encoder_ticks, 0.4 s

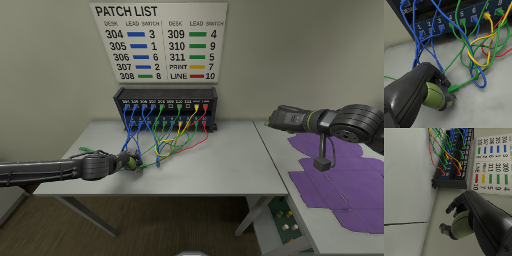R joints 96 81 -92 125 64 -44 -23, 496 -307 1009, 63 -33 -71, 46 89 -1, 15, tips 15 26 124, 15 68 125, 7 43 74, -10 40 66, -22 39 60. L joints 96 63 -127 123 28 -45 114, 456 221 820, 8 -34 -94, -97 -26 1, 12, tips 15 -28 124, 15 -66 125, 7 -43 75, -10 -40 66, -22 -39 60. Torso joints 375. Base. Head 0 42. Camera 105 0 1351, 75 0 -66, 0 -100 0
3145,2969,1006,3467,2781,1543,1786,15,15,26,124,15,68,125,7,43,74,-10,40,66,-22,39,60,3143,2764,607,3442,2361,1536,3341,12,15,-28,124,15,-66,125,7,-43,75,-10,-40,66,-22,-39,60,375,0,0,2048,2048,2522

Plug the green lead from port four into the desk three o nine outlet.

3129,2968,1026,3466,2784,1539,1783,15,15,26,124,15,68,125,6,43,74,-10,40,66,-22,39,60,3105,2770,644,3433,2362,1533,3323,11,15,-28,124,14,-66,125,7,-43,75,-11,-40,66,-22,-39,60,374,0,0,2048,2048,2522
